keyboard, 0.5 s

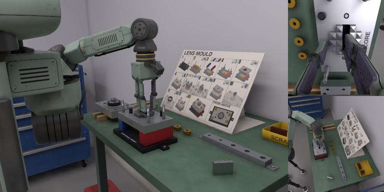R 2 227 781, 0 100 0, -84 0 -54, 32. Base. Camera 1188, -1 24 97, 100 4 0

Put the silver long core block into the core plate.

> d29 r47 s38 q12 z4
